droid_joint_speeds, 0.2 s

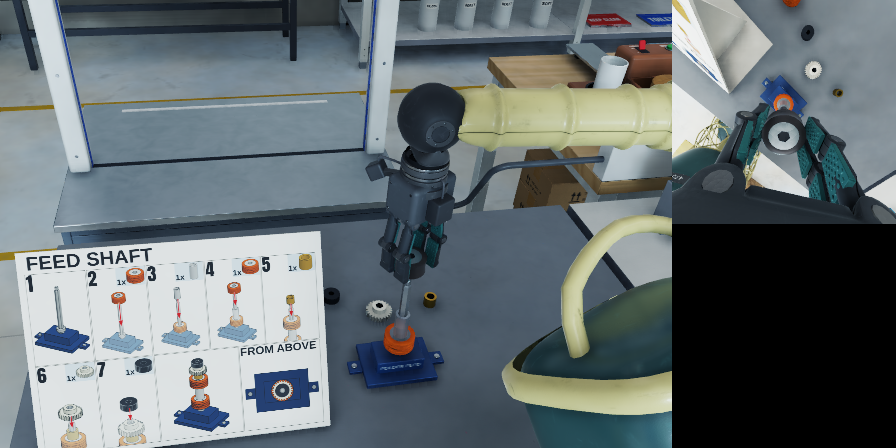R joints 147 58 60 125 -56 -91 59, 524 -249 236, 1 0 -100, 1 -100 0, 48. Torso joints 494. Base. Camera 42 306 850, 60 -51 -61, -62 -78 4

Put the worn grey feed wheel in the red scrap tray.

[-0.10, -0.15, 0.07, -0.34, -0.01, -0.08, -0.35, 0.66, 0.003, 0.000, 0.000, 0.00]
